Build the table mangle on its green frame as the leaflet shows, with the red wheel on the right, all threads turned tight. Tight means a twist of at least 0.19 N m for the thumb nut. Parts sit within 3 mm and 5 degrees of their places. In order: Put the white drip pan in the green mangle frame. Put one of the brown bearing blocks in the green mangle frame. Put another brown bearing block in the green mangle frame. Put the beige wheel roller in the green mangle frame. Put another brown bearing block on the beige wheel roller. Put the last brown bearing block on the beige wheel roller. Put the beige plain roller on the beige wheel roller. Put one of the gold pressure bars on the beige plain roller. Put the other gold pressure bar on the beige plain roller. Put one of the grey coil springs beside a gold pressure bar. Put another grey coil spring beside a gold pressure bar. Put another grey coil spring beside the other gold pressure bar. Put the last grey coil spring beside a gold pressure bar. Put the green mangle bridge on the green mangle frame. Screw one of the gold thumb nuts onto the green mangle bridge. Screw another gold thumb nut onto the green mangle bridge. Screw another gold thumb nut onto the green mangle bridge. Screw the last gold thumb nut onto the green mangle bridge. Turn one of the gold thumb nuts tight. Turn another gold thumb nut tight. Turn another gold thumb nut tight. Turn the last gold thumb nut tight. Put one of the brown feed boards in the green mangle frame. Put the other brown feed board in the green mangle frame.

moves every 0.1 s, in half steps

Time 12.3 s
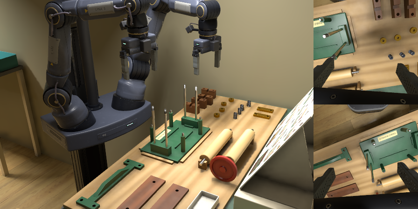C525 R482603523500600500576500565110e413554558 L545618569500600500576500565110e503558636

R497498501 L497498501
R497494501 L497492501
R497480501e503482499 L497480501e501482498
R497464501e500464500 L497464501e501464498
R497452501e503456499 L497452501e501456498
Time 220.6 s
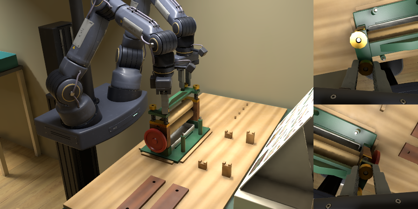C525 R502631507500600500489500401023e453549564 L522631562500600499422500438023e487538623

R497498501500504500500
L497498501500500500500
hold
R497498501500498500513 L497498501500500500513
hold
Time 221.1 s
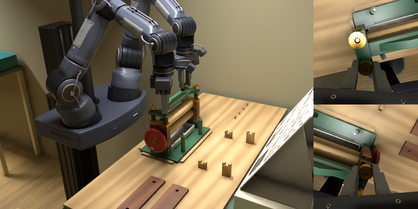C525 R502631507500600500488500401023e453550564 L522631562500600499421500439023e487538623

hold
hold
hold
hold
R498500499500494500500 L497500501500492500500
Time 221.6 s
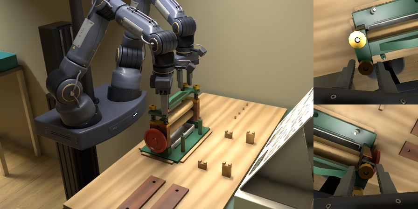C525 R502631507500600500489500401036e453549564 L522631562500600499421500438036e487538623

R498500499500454500500e492492488 L497498501500454500500
R497498501500412500500 L497498501500412500500
R497498501500394500500 L497498501500392500500e482496486
R497498501500390500500 L498500499500388500500
R498498499500388500500 L498500499500390500500
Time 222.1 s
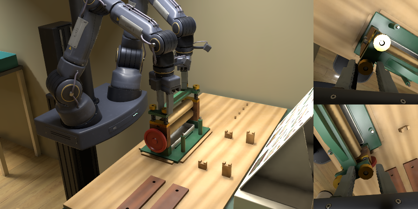C525 R501631507500600500567500426036e447544556 L522631562500600499495499400036e484537620

R498498499500388500500 L499498502500388500500
R497498501500388500500 L499498502500388500500e478498481
R497498501500392500500 L497498501499392502500
R497500501500390500500 L497498501500390500500
R497500501500390500500e484492462 L497500501500390500500e473498473
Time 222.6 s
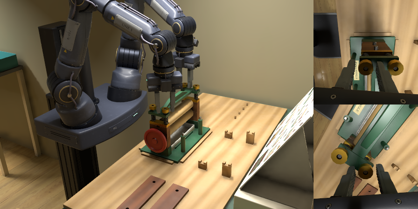C525 R501631507500600500599500513036e440540543 L522631562500600499579499438036e478536617

R497498501500392500500 L498500499500392500500
R499498502500392500500 L497498501499392502500
R499498502500392500500 L499498502499390502500e472504470
R497498501500390500500 L499500502502390501500
R497498501500392500500 L497498501502392501500
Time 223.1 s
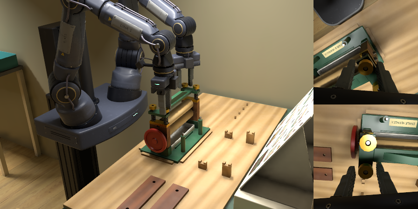C525 R501631507500600500529500596036e435539533 L522631562500600500588500547036e470537608

R497500501499388502500 L497498501500388500500e463510460
R499500502499392502500 L497500501500392500500
R499498502500392500500e494502478 L499500502499392502500e462516453
R497498501500392500500 L499498502499392502500
R497498501500390500500 L497498501500390500500
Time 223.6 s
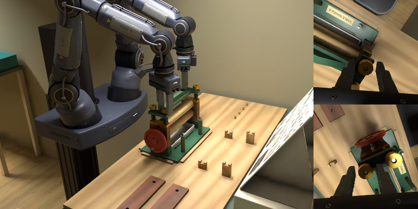C525 R501631507500600499432500573036e433539526 L522631562500600499504501600036e460540597

R499498502500388500500 L497500501500390500500
R499498502500392500500 L499500502500392500500e465532445
R499500502500392500500 L499500502500392500500
R497500501500388500500 L499498502500390500500
R497498501500390500500e498504484 L499498502499390502500e474542445
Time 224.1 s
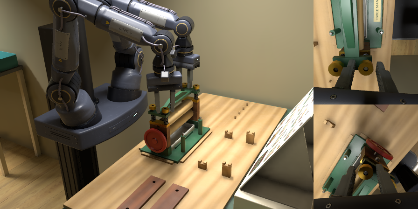C525 R501631507500600500401500489036e431541519 L522631562500600500422501563036e450549583

R499498502500396500500 L499500502499396502500
R499498502500436500500 L499500502500436500500
R499498502500478500500 L498500504500478500500
hold
R498498504500500500476 L498500504500502500476
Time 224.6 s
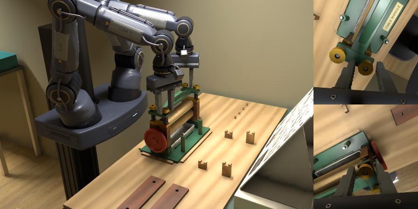C525 R501631507500600500418500443036e430541517 L522631562500600499402500518036e447555576

hold
L499498502
R499500502
hold
hold
R499500502500508500500 L499498502500506500500
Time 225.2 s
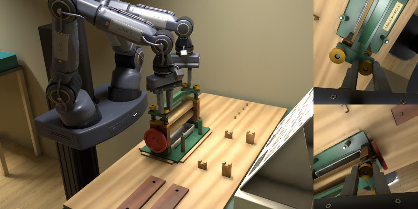C525 R501631507500600500418500443023e430541517 L522631562500600499402500518023e447554576

R499500502500548500500 L499498502500546500500
R499500502500588500500 L499498502500588500500
R499500502500606500500 L499498502500606500500e523462547
R499500502498612499500 L499498502498610499500
R499500502498610499500 L499498502498610499500
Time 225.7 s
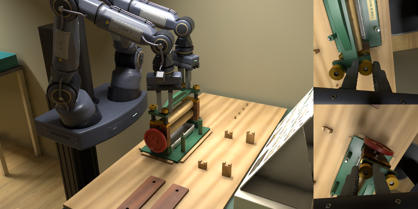C525 R501631507500600500401500515023e431540521 L522631562500600500441500581023e452546586

R499500502500610500500e510496526 L499498502498610499500e532468551
R499500502500610500500 L499498502498610499500
R499500502500608500500 L499498502498608499500
R499500502500610500500 L499498502498608499500
R499500502500610500500 L499498502498610499500e537484545
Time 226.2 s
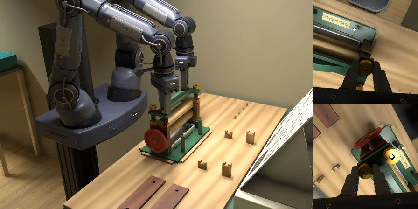C525 R501631507500600500464500593023e433539527 L522631562500600500541500591023e463539600

R499500502500608500500 L500498500498610499500
R499500502498610499500e515498535 L498498499498610499500
R500500500500610500500 L498498499498608499500
R500500500500610500500 L498498499498610499500
R500500500498610499500 L498498499498610499500e528498530
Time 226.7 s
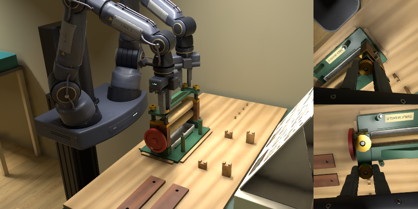C525 R501631507499600500563500578023e437539535 L522631562500600500600500510023e473536611

R500500500498608499500 L498498499498608499500
R500500500498608499500e520506544 L498498499498608499500
R500500500498610499500 L497498501498610499500
R498500499498610499500 L497498501498610499500
R498500499498610499500 L497498501498608499500e519500517
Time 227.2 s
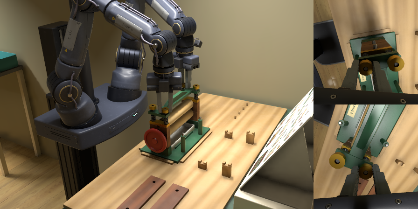C525 R501631507500600500599500485023e442541546 L522632562500600500559500419023e480536617

R498500499498610499500 L497498501498610499500
R498500499498610499500e532520551 L497498501498610499500
R498500499498610499500 L497498501498610499500
R497500501498608499500 L497498501498610499500
R497500501498612499500 L497498501498612499500
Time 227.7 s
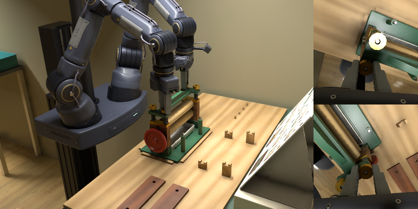C525 R501631507500600500537500407023e449546559 L522632562500600500460500408023e485537621

R497500501500604500500 L497498501498604499500e511504509
R497500501500564500500 L497498501498564499500
hold
L497498501500502500500
hold
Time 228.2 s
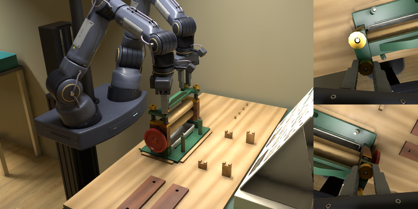C525 R501631507500600500488500401023e453549564 L522632562500600499421500439023e487538623

hold
hold
R497500501500500500513 L497498501500500500513
hold
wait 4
R498498499500476500500 L497498501500476500500
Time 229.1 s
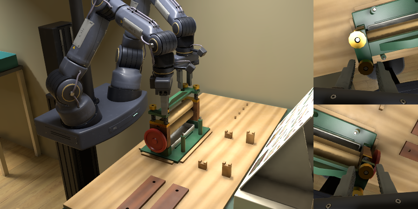C525 R501631507500600500488500401036e453550564 L522631562500600499421500439036e487538623

R498498499500432500500 L497500501500430500500
R498498499500400500500 L497500501500400500500
R497498501500392500500e473476462 L498498499500392500500
R497498501498392499500 L498498499500392500500
R497498501500388500500 L497498501500390500500e478496480
